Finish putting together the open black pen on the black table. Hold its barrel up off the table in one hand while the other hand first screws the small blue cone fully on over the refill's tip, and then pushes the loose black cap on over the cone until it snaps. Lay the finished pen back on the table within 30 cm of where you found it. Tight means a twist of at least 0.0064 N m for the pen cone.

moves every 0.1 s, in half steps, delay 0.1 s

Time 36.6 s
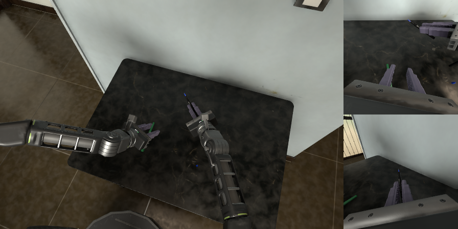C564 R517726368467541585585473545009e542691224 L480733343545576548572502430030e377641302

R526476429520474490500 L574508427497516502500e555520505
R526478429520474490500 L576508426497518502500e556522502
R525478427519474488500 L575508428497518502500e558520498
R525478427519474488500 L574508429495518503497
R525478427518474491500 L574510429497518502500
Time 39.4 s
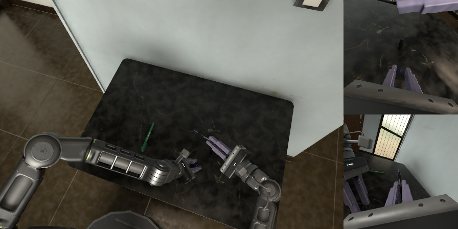C564 R532715329436524573549440563009e539708203 L522749312552580530549500413026e410657300

L504508502
L503504501
L499502498
hold
L497498499
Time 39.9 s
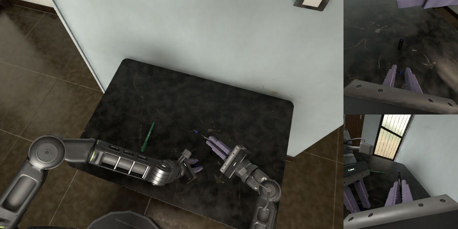C564 R531715329436524573549440563009e539708203 L523750313552580530549500413026e411659299

hold
hold
hold
L497498499
L496498500
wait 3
L497498499500500500496
hold
hold
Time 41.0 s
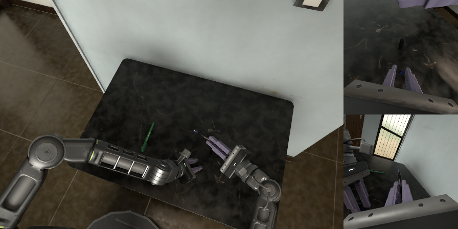C564 R531715329436524573549440563009e539708203 L522750313552580530549500413025e411659300

hold
L499498498500500500496
hold
L498498497500500500496
hold
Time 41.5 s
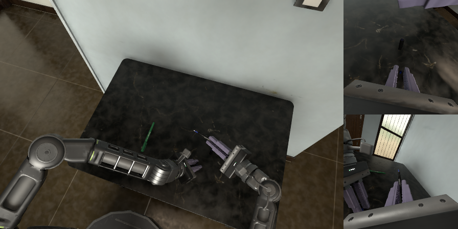C564 R531715329436524573549440563009e539708203 L522750313552580530549500413014e411659300

L497496499500500500496
hold
L497498499502500499497
hold
hold
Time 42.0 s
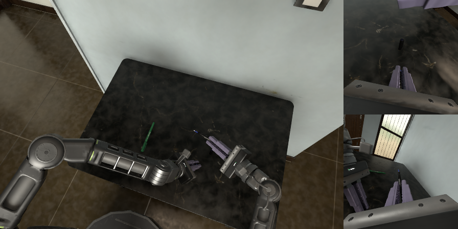C564 R531715329436524573549440563009e539708203 L522750313552580530549501413007e411658300

hold
L499492498
L499482498
L498468501498500497500
L496454505496500493500
L490452511493500485500
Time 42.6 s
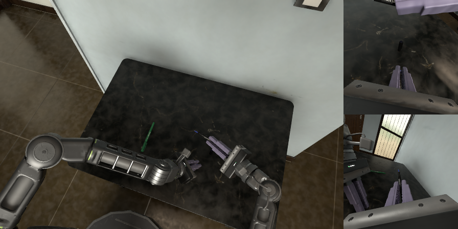C564 R532715329436524573549440563009e539708203 L522745313553579529549499413007e408655300

L488460515489500479500e444502524
L487468520486498474500e441514526
L488470522485498469500
L485470521484498467500
L485472521484498467500
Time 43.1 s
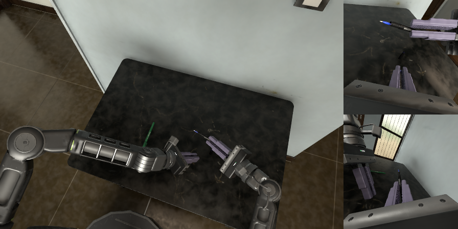C564 R531715329436524573549440563009e539708203 L519735318570568521548477415007e391658306

L485472521484500467500
L485470524484500467500
L483470522484498467500
L483470522484498467500
L483470522484498467500
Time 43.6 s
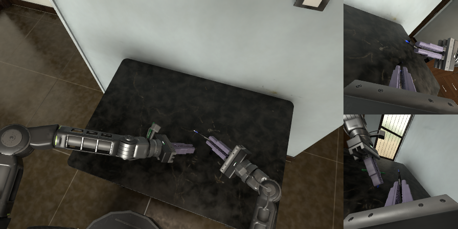C564 R531715329436524573549440563009e539708203 L515727325588546513538451422007e373673310

L483470525484498467500
L483468525484498467500
L482468523484498467500
L480470525484498467500
L481470526484498467500
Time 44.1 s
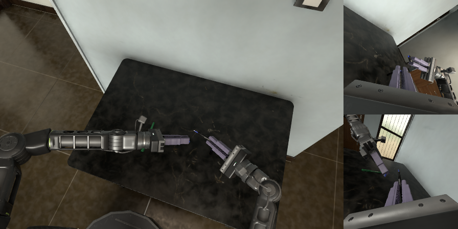C564 R531715329436524573549440563009e539708203 L511719332598520510521430432007e363688307

L482470523485498469500
L483472522486498471500
L491478515489500476500
L503488505492500484500
L512496497495498489500
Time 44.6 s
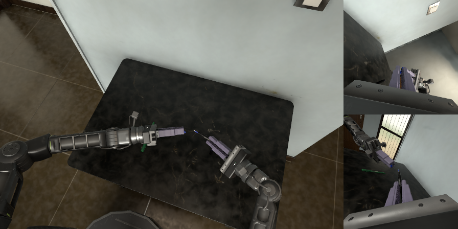C564 R531715329436524573549440563009e539708203 L508713338599496510502419442007e362697305

L513500494
L508500495
hold
hold
hold
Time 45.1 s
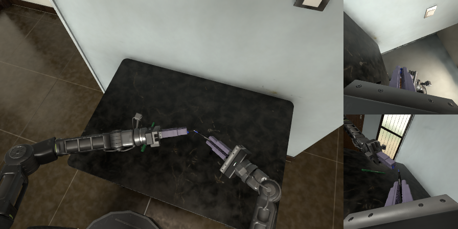C564 R531715329436524573549440563009e539708203 L510713337599493510500418443007e364701304

L500496500
L504494502
L507490507
L510486508
L509488506
L505490504
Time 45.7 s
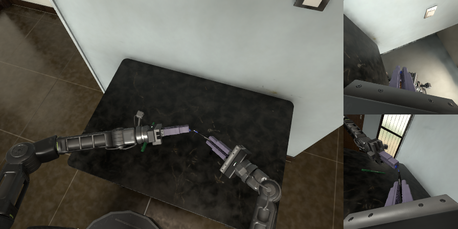C564 R531715329436524573549440563009e539708203 L513711339599493510500418443007e367698305

L501494502
hold
L497498499
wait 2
L499498498
hold
L502498499
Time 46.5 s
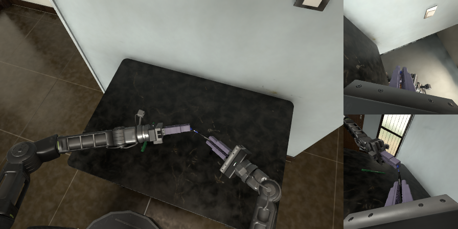C564 R531715329436524573549440563009e539708203 L514710339599493510500418443007e367698305

L502500499500502500500
L502500496
L504500495
L506500494
L504500495
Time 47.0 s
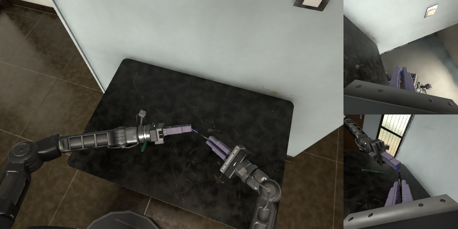C564 R531715329436524573549440563009e539708203 L515711339599493510499418443007e369698305

L502500496
L502498496
hold
hold
hold
L501500497
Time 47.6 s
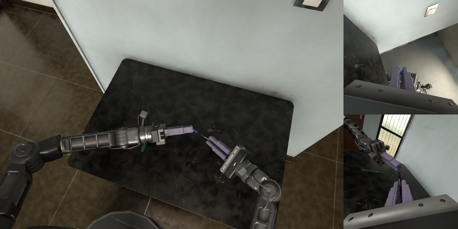C564 R531715329436524573549440563009e539708203 L516711338599493510499418443007e370698305

L504500495
L508500495
L510500494
L508500495502498499500
L506500494503500498500
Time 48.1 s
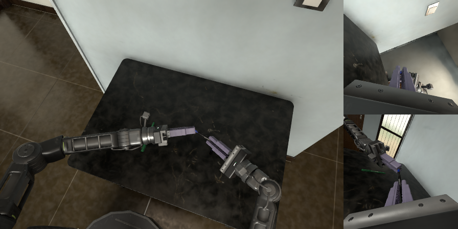C564 R531715329436524573549440563009e539708203 L519712337599492510500418443007e372700305

L502498496511504495500
L502498496519506493500
L501498497522506490500
L500498496524508489500
L501496497521506489506
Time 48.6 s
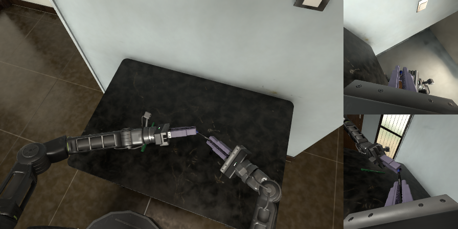C564 R532715329437525573549440563009e539708203 L519712336599484503490429430010e376700305

L501496497516504492500
hold
hold
hold
L498498497500500500497
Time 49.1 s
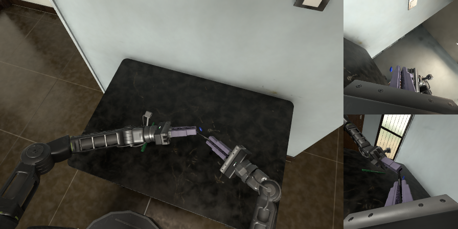C564 R531715329436524573549440563009e539708203 L520712336598481500487435425006e378700305

hold
hold
hold
hold
R497498499500500500500 L497498499500500500508
